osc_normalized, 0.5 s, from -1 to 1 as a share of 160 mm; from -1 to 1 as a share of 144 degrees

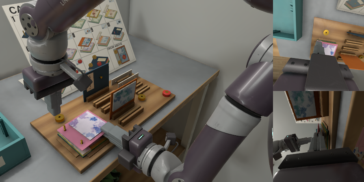R 482 143 48, 98 -18 -7, -8 -5 -100, 4. L 600 197 99, 15 -2 -99, -20 -98 -1, 0. Base. Camera 252 455 450, 37 -72 -59, -87 -50 7

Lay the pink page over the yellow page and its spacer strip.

[0.001, 0.003, -0.002, -0.001, 0.000, 0.001, 0.60, 0.000, 0.000, 0.000, 0.000, 0.000, 0.000, 1.00, 0.000, 0.000, 0.000]
